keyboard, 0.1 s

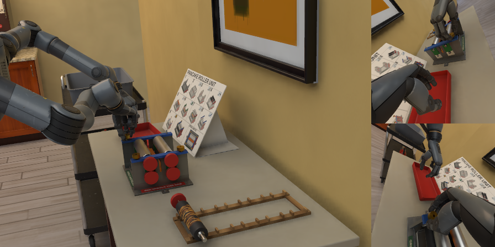R -261 537 1586, 2 100 1, 38 -2 93, 17, tips 16 30 123, 25 63 124, 6 65 124, -14 43 56. L -286 559 1808, 0 100 0, -82 0 57, 34, tips 17 -22 123, 26 -72 125, 6 -73 124, -13 -40 66. Base. Camera 666, -2 31 95, 100 8 0

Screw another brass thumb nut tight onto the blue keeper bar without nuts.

R> d1 e10 x15 thumb 1 1 -1 index 0 -1 0 middle 0 -1 0 L> x1
